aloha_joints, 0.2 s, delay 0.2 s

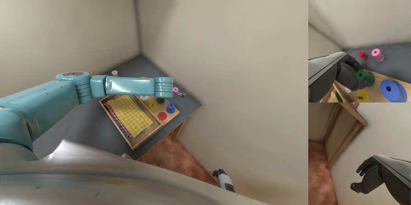R joints 33 55 -121 110 -42 -72 128, 201 -268 663, 10 0 -100, 100 0 10, 34, tips 15 22 125, 21 71 125, 4 71 126. L joints 61 22 -83 98 20 -92 96, 497 84 840, 0 0 -100, -94 -35 0, 27, tips 15 -25 124, 21 -67 125, 4 -66 125. Torso joints 325. Base. Camera 128 19 1366, 51 15 -85, 27 -96 0
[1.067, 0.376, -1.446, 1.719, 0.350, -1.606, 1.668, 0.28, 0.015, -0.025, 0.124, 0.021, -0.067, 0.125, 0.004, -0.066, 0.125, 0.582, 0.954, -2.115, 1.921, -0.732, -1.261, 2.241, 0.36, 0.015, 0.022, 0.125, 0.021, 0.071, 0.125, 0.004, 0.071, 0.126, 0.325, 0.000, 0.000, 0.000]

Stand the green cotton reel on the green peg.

[1.063, 0.375, -1.448, 1.712, 0.346, -1.600, 1.669, 0.13, 0.015, -0.034, 0.123, 0.021, -0.062, 0.124, 0.005, -0.062, 0.124, 0.582, 0.954, -2.115, 1.921, -0.732, -1.261, 2.241, 0.36, 0.016, 0.022, 0.125, 0.021, 0.071, 0.125, 0.004, 0.071, 0.125, 0.325, 0.000, 0.000, 0.000]
